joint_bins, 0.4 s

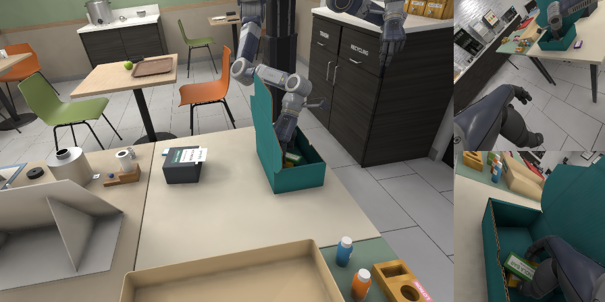R joints 24 54 -56 54 6 -77 72, 659 -291 816, 2 -1 -100, 65 -76 2, 48, tips 15 8 124, 24 72 126, 6 71 126, -10 42 57, -22 41 52. L joints 73 67 -71 121 72 -80 10, 423 220 1000, 0 0 -100, -87 50 0, 70, tips 15 -4 125, 24 -89 126, 6 -89 125, -10 -40 66, -21 -40 59. Torso joints 571. Base. Camera 1343 -591 1363, -81 12 -57, 22 97 -11

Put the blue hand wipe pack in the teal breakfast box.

129 129 129 130 128 126 127 125 128 134 128 128 128 128 128 128 127 128 128 133 127 128 130 128 128 128 128 128 128 128 186 128 128 128 128 128 128 128 128 128 128 128 128 128 128 128 128 128 128 128
